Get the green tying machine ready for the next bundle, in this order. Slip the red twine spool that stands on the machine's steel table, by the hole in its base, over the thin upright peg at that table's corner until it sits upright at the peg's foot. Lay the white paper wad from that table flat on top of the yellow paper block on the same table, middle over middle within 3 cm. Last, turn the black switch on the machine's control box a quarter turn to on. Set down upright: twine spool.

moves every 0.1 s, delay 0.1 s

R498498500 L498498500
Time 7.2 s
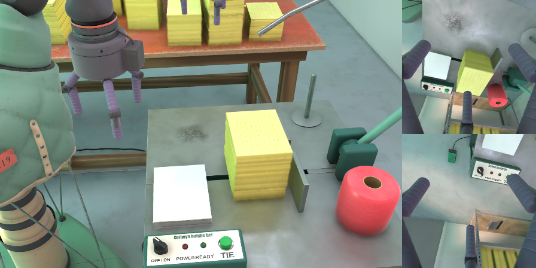C538 R463597384500600500565500576102e382504386 L505595485500600500565500576102e430494506

L499500495500499499500
L499503487499496498496
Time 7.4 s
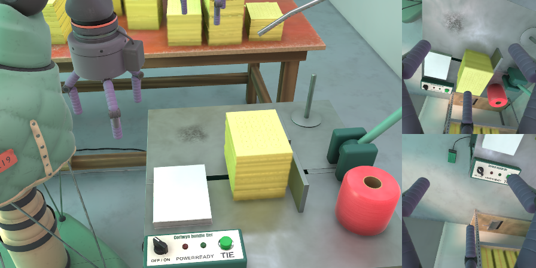C538 R463597384500600500565500576102e382504386 L505596485500600500565500576102e430494506

R499499500 L499509474498492497500
L499515460497488495500
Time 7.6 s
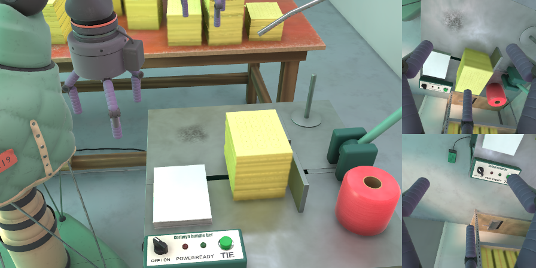C538 R463597384500600500565500576102e382504386 L505596483501600500563500577098e430494506

L498520447496485494500
L497523439495482492495
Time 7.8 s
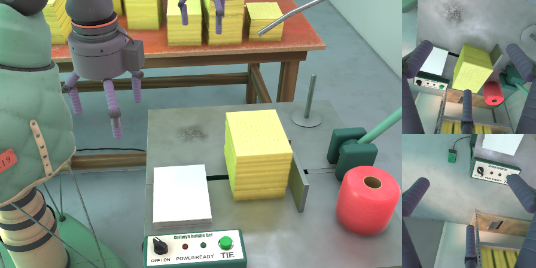C538 R464597384500600500565500576102e382504386 L505600474505600498556499583098e432494504

L495525436494481492500
R498498500 L494525434494481492497
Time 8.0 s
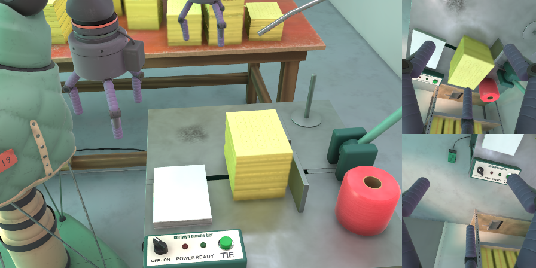C538 R464597384500600500565500576102e382504386 L505603466508600497549499587093e434495503

L496525433494481492500
L497526432494480491497
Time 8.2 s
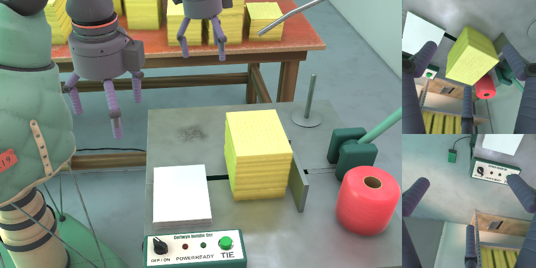C538 R463597384500600500565500576102e382504386 L505609453514599495537500593090e438497498

L501525432493480491500
L505525433493479491497
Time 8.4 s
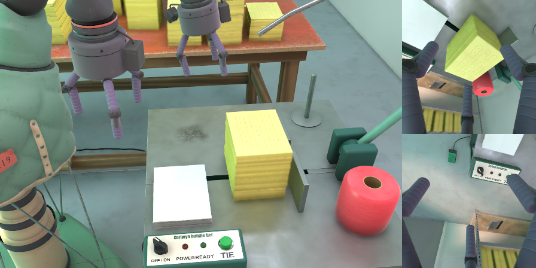C538 R463597384500600500565500576102e382504386 L505613442519598494527501596087e442499493

L512524434493479491500
L520523436493478490497
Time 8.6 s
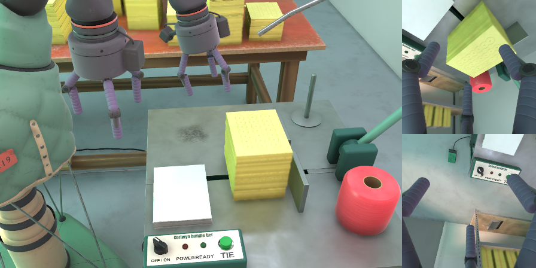C538 R463597384500600500565500576102e382504386 L506617432525597493515503599083e446502486

L530521440493479490500
L540519445494479490500
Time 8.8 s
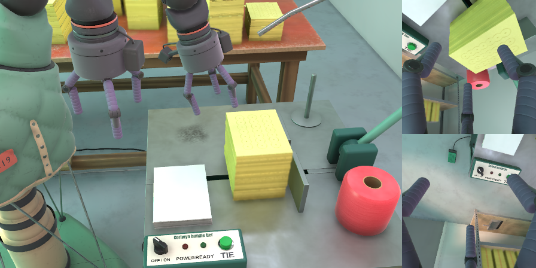C538 R463597384500600500565500576102e382504386 L511621422530595493503506600080e450507479

L549516453494480491500
L556514459494481491500
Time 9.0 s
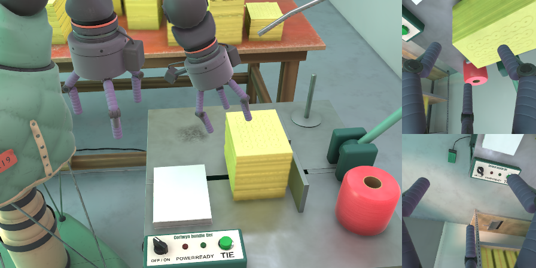C538 R463597384500600500565500576102e382504386 L518624414536593494492509599080e455512472

L561513467495482492500
L565511472495483492500
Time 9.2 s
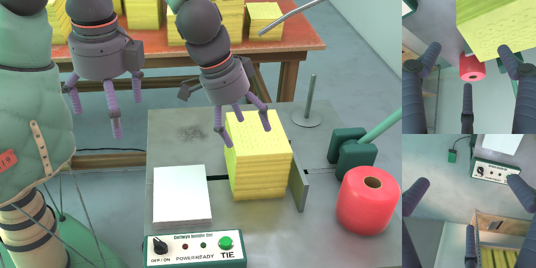C538 R463597384500600500565500576102e382504386 L527627408540592495483513598080e459518466

L567511478495484492500
L569511482496485493500
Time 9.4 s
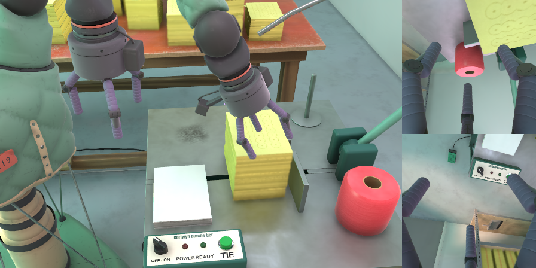C538 R463597384500600500565500576102e382504386 L538629404544590497475516595080e464524461

L569512484496486493500
L570513486496486493500
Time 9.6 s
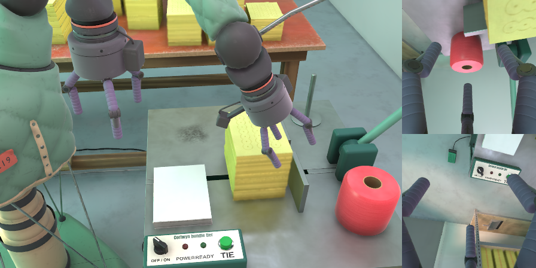C538 R463597384500600500565500576102e382504386 L549631401547588499468519593080e468532456

L567516487496486493500
L564518488497487493500
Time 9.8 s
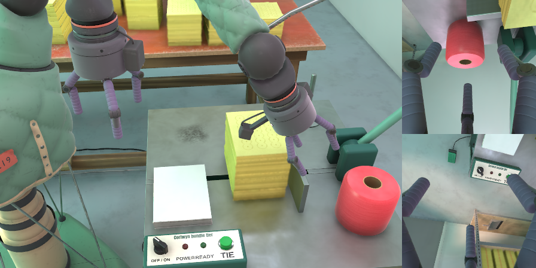C538 R463597384500600500565500576102e382504386 L560634398549587500461522590080e473540452

L553518489497488494500
L540516492498491495500
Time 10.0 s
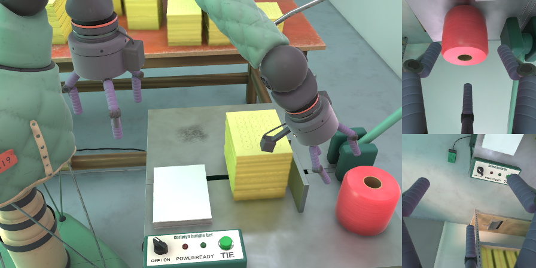C538 R464597384500600500565500576102e382504386 L570637396552585502456524586080e476550447

L526510496498494496500
L514504499
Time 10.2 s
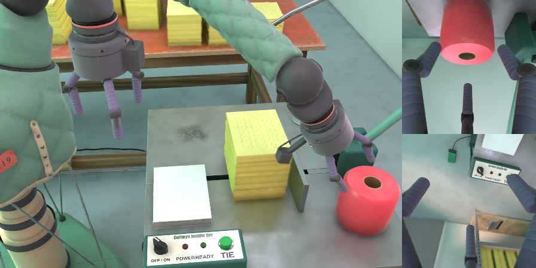C538 R464597384500600500565500576102e381504386 L574639395553585504453526584080e477555445

hold
L501499500500499499500
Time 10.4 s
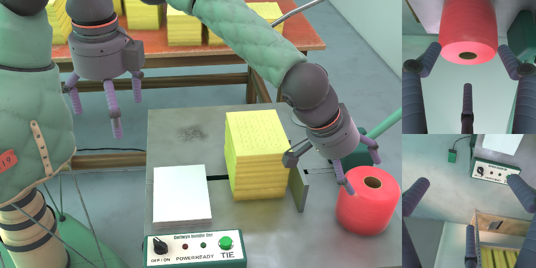C538 R463597384500600500565500576102e381503386 L577640395554584504452527583080e478559443

hold
hold
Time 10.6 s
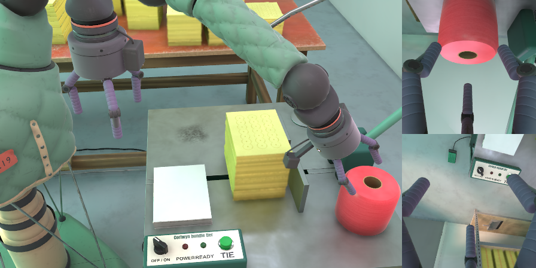C538 R463597384500600500565500576102e381504386 L577640395554584504452527583080e478560443

L498499500
L498506500
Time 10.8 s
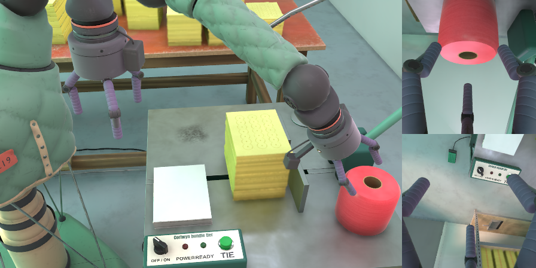C538 R463597384500600500565500576102e382504386 L577640395554584504451527583080e478560443

L498516500
L500526500
